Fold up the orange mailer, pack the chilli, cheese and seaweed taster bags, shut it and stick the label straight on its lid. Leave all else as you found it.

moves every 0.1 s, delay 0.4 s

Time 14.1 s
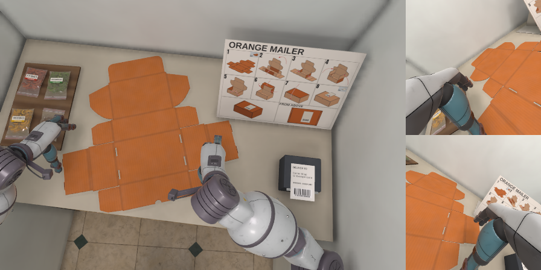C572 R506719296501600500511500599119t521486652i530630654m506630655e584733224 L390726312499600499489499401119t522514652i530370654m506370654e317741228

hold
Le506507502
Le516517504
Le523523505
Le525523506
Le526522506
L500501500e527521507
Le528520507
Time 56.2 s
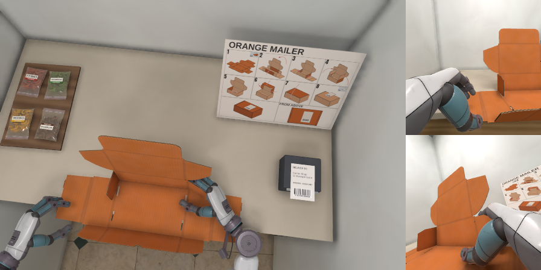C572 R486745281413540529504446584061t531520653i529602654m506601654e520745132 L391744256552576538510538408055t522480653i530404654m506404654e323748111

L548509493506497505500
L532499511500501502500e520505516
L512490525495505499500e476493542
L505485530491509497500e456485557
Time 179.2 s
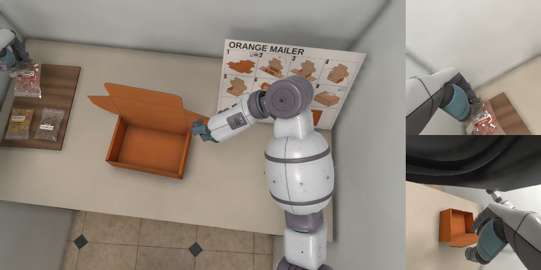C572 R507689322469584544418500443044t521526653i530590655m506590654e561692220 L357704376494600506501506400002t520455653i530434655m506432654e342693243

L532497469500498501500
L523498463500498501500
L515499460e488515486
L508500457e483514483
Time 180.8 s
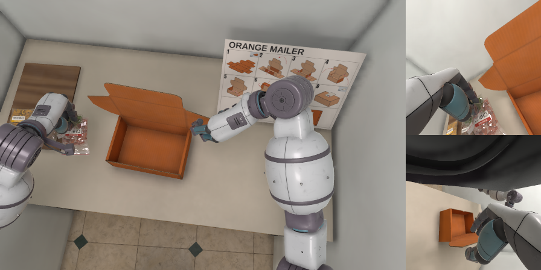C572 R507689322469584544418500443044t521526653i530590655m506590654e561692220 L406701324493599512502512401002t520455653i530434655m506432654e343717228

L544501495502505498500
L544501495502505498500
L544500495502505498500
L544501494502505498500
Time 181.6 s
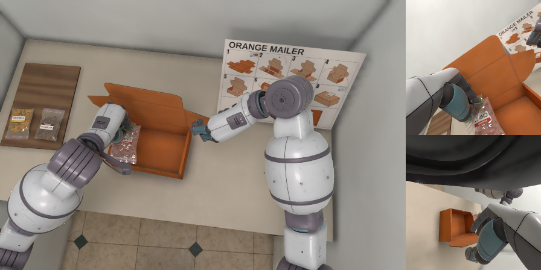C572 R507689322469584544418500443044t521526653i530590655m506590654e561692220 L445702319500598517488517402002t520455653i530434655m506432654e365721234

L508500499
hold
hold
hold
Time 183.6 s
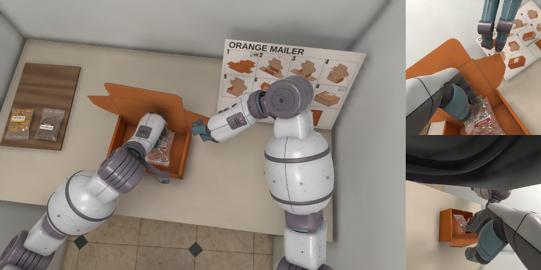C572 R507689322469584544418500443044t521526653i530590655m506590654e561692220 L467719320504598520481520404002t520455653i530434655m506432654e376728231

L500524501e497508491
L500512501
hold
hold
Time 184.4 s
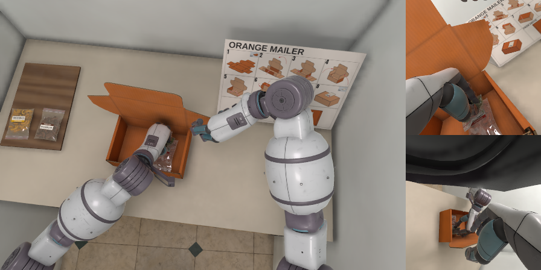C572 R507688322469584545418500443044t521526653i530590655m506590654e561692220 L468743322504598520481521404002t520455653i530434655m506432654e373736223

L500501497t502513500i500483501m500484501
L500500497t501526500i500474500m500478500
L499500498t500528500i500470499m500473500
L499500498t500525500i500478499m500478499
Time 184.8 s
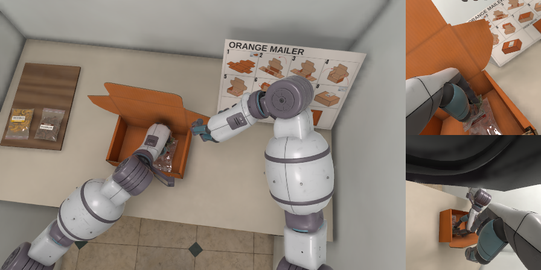C572 R507689322469584544418500443044t521526653i530590655m506590654e561692220 L468743322504598520481521404002t520455653i530434655m506432654e373736223

L499500497t500513500i500486499m500484499
L500499497t500508500m501489499
L500500497i500498500
L500500497i500502501m500496500
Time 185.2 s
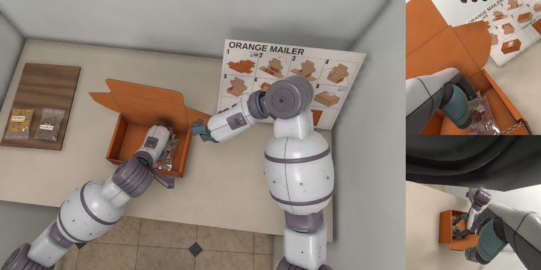C572 R507689322469584544418500443044t521526653i530590655m506590654e561692220 L468743320504598520481521404044t521475653i530411655m506410655e372736222

L499500497t500502499m500499500
L499499497t501501500i500503500m500501500
L499499497t501500500m500502501
L499496496m500503501
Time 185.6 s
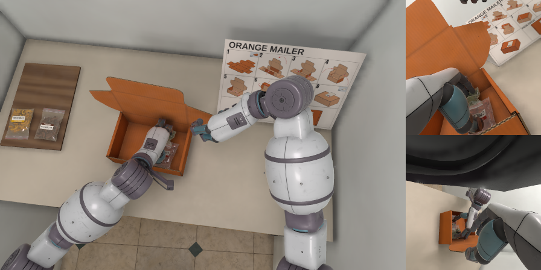C572 R507689322469584544418500443044t521526653i530590655m506590654e561692220 L467743319504598520481521404070t521486653i530398654m506395653e372737221

L499493495t500498501m500504501
L499492494m500505500
L499490494t500497500
L500484495m499504500
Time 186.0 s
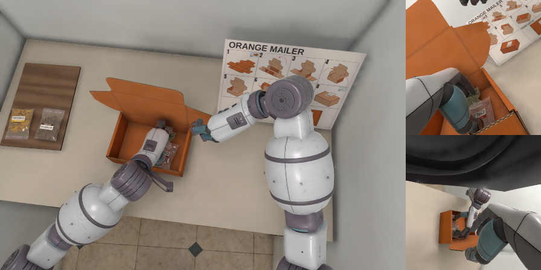C572 R507689322469584544418500443044t521526653i530590655m506590654e561692220 L467743318504598520481521404068t522487653i530401655m506395654e371737221

L500478496
L500474497e501491510
L499475497e501490510
L499484498e501494506
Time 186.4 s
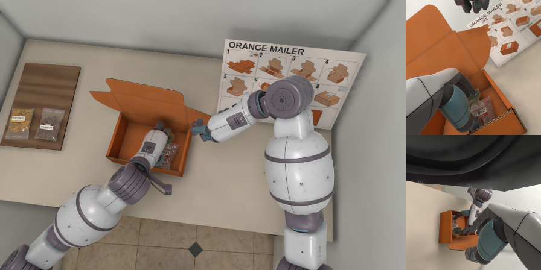C572 R507689322469584544418500443044t521526653i530590655m506590654e561692220 L467739315504598520481521404064t522485653i530401654m506399655e371737221

Lm501501499e501498502
hold
Lm501500499
hold
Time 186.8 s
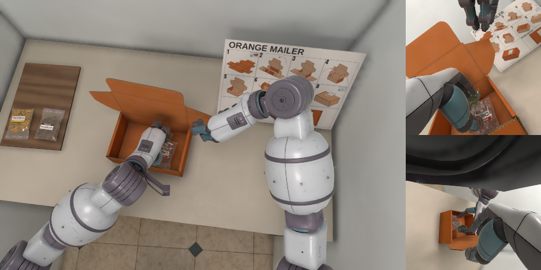C572 R507689322469584544418500443044t521526653i530590655m506590654e561692220 L466729314504598520481521404062t522483653i530401654m505401655e371734224

hold
Li500499500
hold
hold
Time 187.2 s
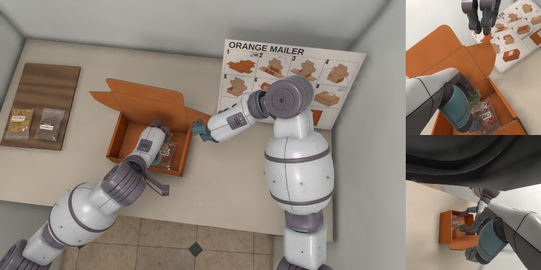C572 R507689322469584544418500443044t521526653i530590655m506590654e561692220 L466728314504598520481521404061t522483653i530401654m506402654e371733225

hold
hold
Lm499500500
Li499499501
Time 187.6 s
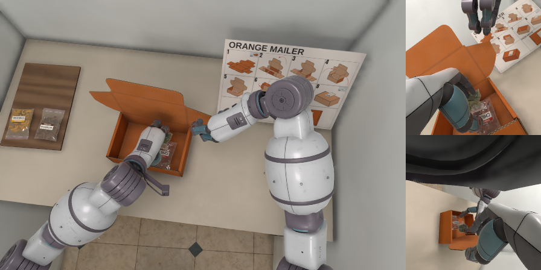C572 R507689322469584544418500443044t521526653i530590655m506590654e561691220 L466728314504598520481521404062t522483653i530401654m506401654e371733225

Lm500500501
hold
hold
hold
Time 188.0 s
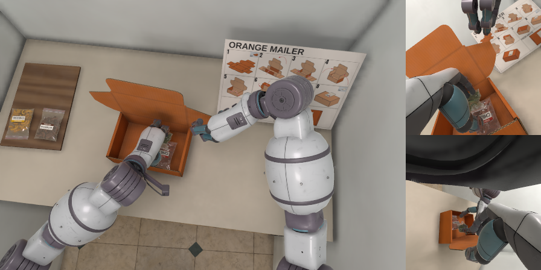C572 R507689322469584544418500443044t521526653i530590655m506590654e561691220 L466728314504598520481521404062t522483653i530401654m506401654e371733225

Lm500501499
Li501500499
hold
hold
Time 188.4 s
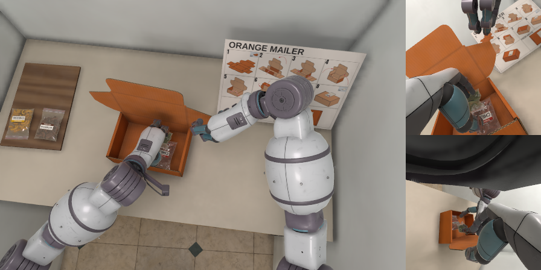C572 R507689322469584544418500443044t521526653i530590655m506590654e561691220 L466728314504598520481521404062t522483653i529401655m506400655e371733225

hold
hold
hold
hold
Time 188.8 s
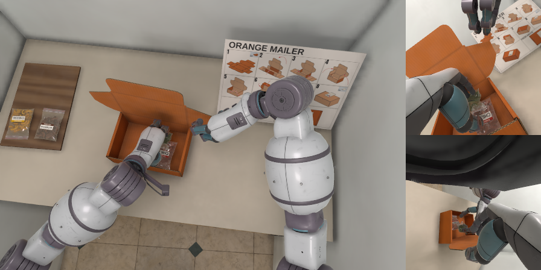C572 R507689322469584544418500443044t521526653i530590655m506590654e561691220 L466728314504598520481521404062t522483653i530401655m506401655e371733225

hold
hold
hold
hold
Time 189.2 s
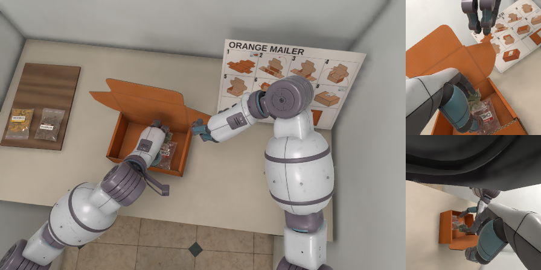C572 R507689322469584544418500443044t521526653i530590655m506590654e561692220 L466728314504598520481521404062t522483653i530401654m506401654e371733225

hold
hold
hold
Li499500501
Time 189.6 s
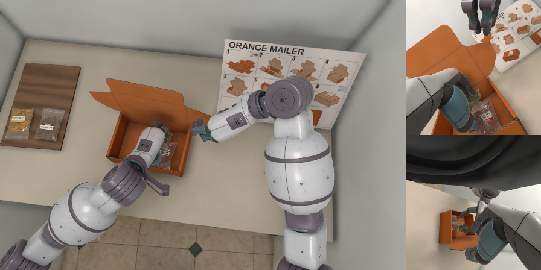C572 R507689322469584544418500443044t521526653i530590655m506590654e561692220 L466728314504598520481521404062t522483653i530401654m506401654e371733225

Lm500501500
hold
hold
hold
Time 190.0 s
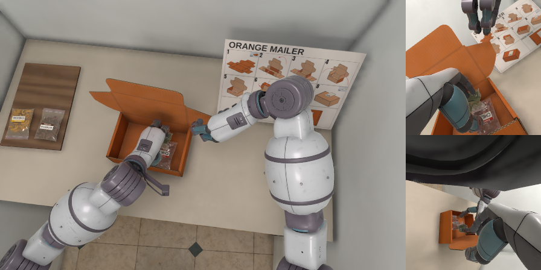C572 R507689322469584544418500443044t521526653i530590655m506590654e561692220 L466728314504598520481521404062t522483653i530401654m506401654e371733225

hold
Li501499499
hold
hold
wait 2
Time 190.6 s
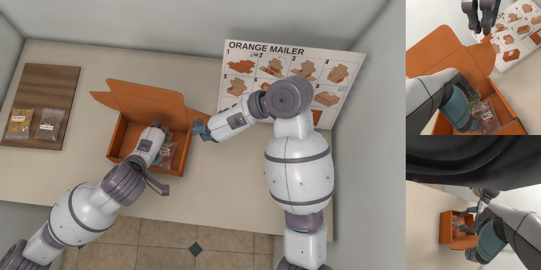C572 R507689322469584544418500443044t521526653i530590655m506590654e561692220 L466728314504598520481521404062t522483653i529401655m506401655e371733225

hold
R498502499499502501500 L499501500500500499500
R487514495495509504500t500504500i500496500m500496500 L492505503498500496500
R475527492490516508500t500505500i500495500m500495500 L485511507495501492500
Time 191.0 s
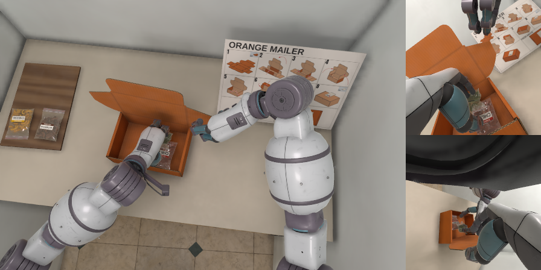C572 R507689322469584544418500443044t521526653i530590655m506590654e561692220 L466728314504598520481521404062t522483653i530401654m506401655e371733225

R469533490487519510500t500505500i500495500m500495500 L482514509494501490500
R469532490486520510500t500505500i500495500m500495500 L482514509495501489500
R471531491487520511500t500505500i500495500m500495500 L483515508495501489500
R472530493487520511500t500505500i500495500m500495500 L485518506496501489500i499499501m501501499
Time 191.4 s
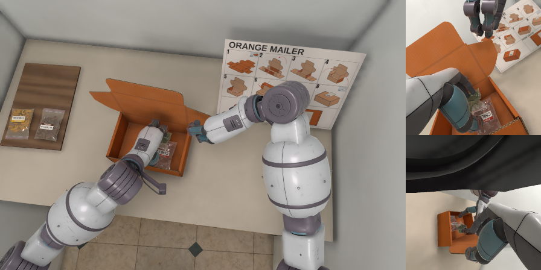C572 R503693320470585543413494451040t521528653i530588655m506588654e561694219 L464729314508598518481519404062t522483653i530401654m506401655e370734224

R473528497487520511500t500505500i500495500m500495500 L488519505497500489500
R474526501487520511500t500505500i500495500m500495500 L491520505497500489500
R473527503487520511500t500505500i500495500m500495500 L495513503498500493500
R472530504488519510500t500505500i500495500m500495500 L498504501
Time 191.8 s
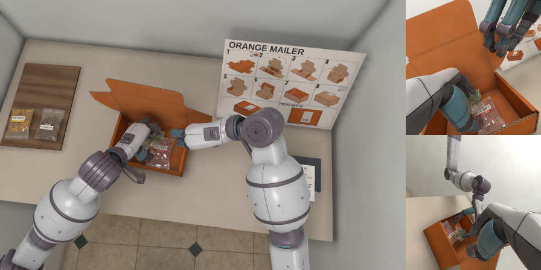C572 R490707316469589534405473482028t521534654i530582655m506582654e559710211 L458736318524597509482514403062t522483653i530401654m506401655e364737218

R471536503490516508500t500505500i500494500m500495500 Li500501499m499500500
R471538502493512506500t500505500i500494500m500495500
R481525501496507504500t500505500i500494500m500495500
R493509500t500506500i500494500m500495500 Li501500500
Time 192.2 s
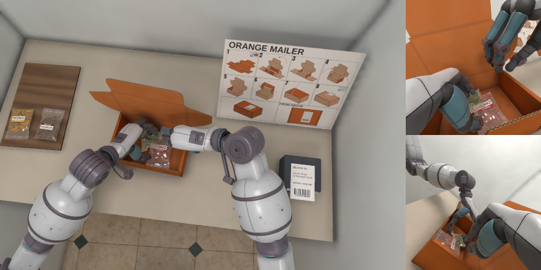C572 R478719316464590525411459518016t521540654i530576655m506576655e555722204 L455742319536593506484513402062t522483653i529400655m507401654e360741212

Rt500505500i500495500m500495500
Ri500498500m500498500
Rt500509497i500493497m500497498 Li500499500m500500501
Rt502520493i499486495m500493497
